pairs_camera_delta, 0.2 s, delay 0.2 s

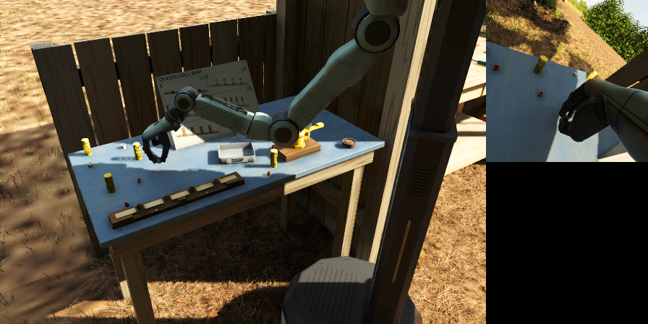R -310 -16 1432, 2 84 54, -99 -7 15, 9, tips 19 41 148, 31 68 150, 8 71 149, -13 51 68. Base. Camera 1641, -2 -85 -53

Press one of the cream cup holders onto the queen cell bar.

position x=-6 y=+31 z=-86 rotation rx=-0.3 ry=-5.8 rz=-4.0 grip=-9 thumb thumb_x=+2 thumb_y=+12 thumb_z=-4 index index_x=-2 index_y=-7 index_z=-3 middle middle_x=+0 middle_y=-4 middle_z=-2 ring ring_x=+0 ring_y=+1 ring_z=+0 | base forward=+0 left=+0 turn_left=+0.0
